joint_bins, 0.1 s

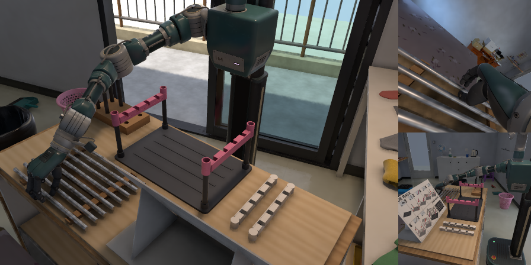R joints 73 23 -84 52 42 -39 49, 799 -134 814, 22 0 -98, 98 -1 22, 18, tips 15 31 124, 23 64 126, 7 64 126, -10 40 66, -21 39 60. Torso joints 639. Base. Camera 1083 635 1536, -65 -49 -58, -62 79 2

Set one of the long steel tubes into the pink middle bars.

128 128 128 127 128 128 128 43 128 130 128 128 126 128 128 126 128 128 128 128 128 128 128 128 128 128 128
